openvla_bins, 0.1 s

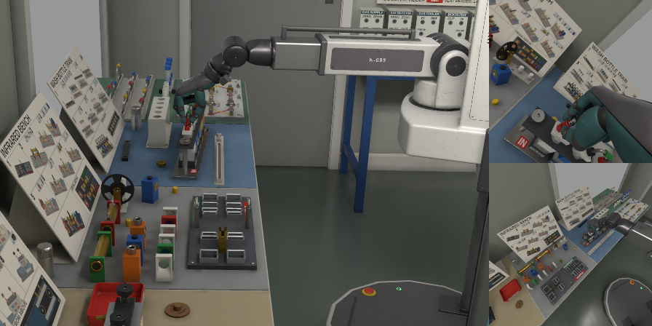R -157 -125 2097, -10 90 43, -99 -11 1, 7, tips 15 36 122, 24 58 122, 7 59 123, -8 29 68, -17 31 61. Base. Camera 849, 3 -92 -38

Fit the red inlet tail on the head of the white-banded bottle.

128 128 128 128 128 128 0 128 128 128 128 128 128 128 128 128 128 128 128 128 128 128 128 128 128
